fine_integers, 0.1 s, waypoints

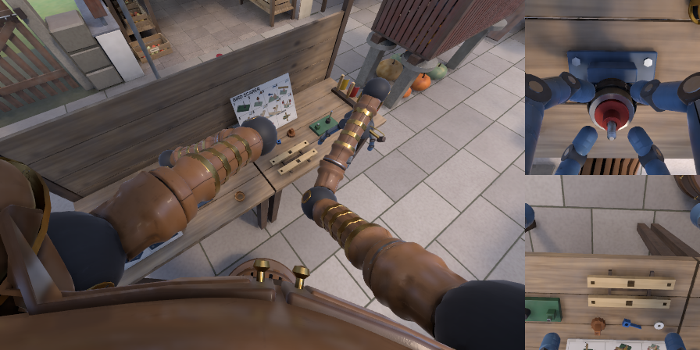R 718 -268 331, 0 0 -100, 0 100 0, 195, tips 0 -110 179, 109 0 179, 0 109 179, -109 0 179. L 475 431 118, 0 0 -100, 100 -2 0, 57, tips 0 39 179, 38 0 179, 0 -38 179, -39 0 179. Base. Camera 105 11 1057, 48 8 -87, 16 -99 0
71823,-26841,33063,20,-31410,30,19540,0,-10961,17892,10937,2,17900,0,10941,17898,-10938,2,17899,47528,43058,11843,22422,22003,-69,5743,0,3890,17863,3836,22,17896,10,-3813,17895,-3861,-1,17857,0,0,0

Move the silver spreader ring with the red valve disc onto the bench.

71792,-26851,33078,21,-31420,23,19540,0,-10955,17894,10935,2,17900,0,10935,17900,-10935,2,17900,47543,43106,11597,22255,22179,-36,5711,0,3827,17862,3840,22,17814,10,-3856,17822,-3872,-1,17852,-2,5,2
